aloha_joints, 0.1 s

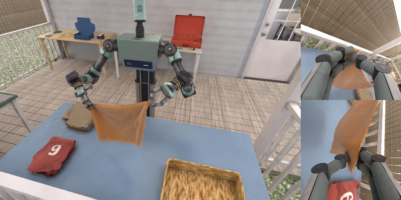R joints 14 32 113 69 -83 -6, 544 -208 1090, 43 64 -64, 71 19 67, 0, tips 0 -7 145, 12 3 147, -12 2 147. L joints 32 31 109 66 -67 118, 644 224 1279, 75 -60 -28, -29 -68 68, 0, tips 0 6 144, 12 -1 146, -12 0 146. Torso joints 797. Base. Camera 1259 358 1761, -79 -18 -59, -23 97 1
[0.554, 0.548, 1.909, 1.154, -1.177, 2.051, 0.00, 0.000, 0.006, 0.144, 0.012, -0.001, 0.146, -0.012, 0.000, 0.146, 0.252, 0.551, 1.964, 1.196, -1.442, -0.099, 0.00, 0.000, -0.007, 0.145, 0.012, 0.003, 0.147, -0.012, 0.002, 0.147, 0.797, 0.000, 0.000, 0.000]

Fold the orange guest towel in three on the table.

[0.543, 0.535, 1.895, 1.103, -1.167, 2.161, 0.00, 0.000, -0.024, 0.124, 0.012, 0.023, 0.131, -0.012, 0.023, 0.131, 0.281, 0.566, 1.969, 1.157, -1.394, -0.085, 0.00, 0.000, 0.026, 0.122, 0.012, -0.025, 0.130, -0.012, -0.025, 0.131, 0.797, 0.000, 0.000, 0.000]
